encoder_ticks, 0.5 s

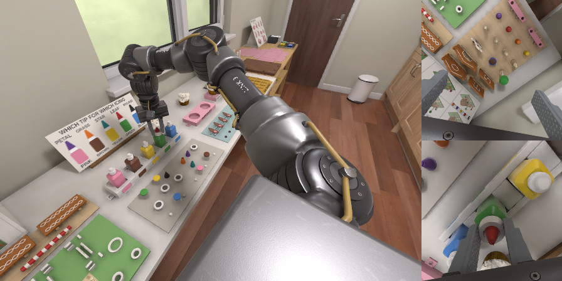R joints 108 32 -121 67 -76 22 148, 624 -379 100, 0 0 -100, 41 91 0, 31. L joints 156 37 -132 115 -75 46 -159, 421 321 333, 0 0 -100, -72 69 1, 110. Torso joints 676. Base. Camera 101 -66 553, 45 -59 -67, -79 -61 0
3273,2414,670,2814,1184,2299,3729,31,3825,2470,542,3358,1197,2572,238,110,676,0,0,2048

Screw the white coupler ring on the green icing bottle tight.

3274,2413,668,2814,1185,2300,3739,46,3825,2470,542,3359,1198,2572,239,110,677,0,0,2048
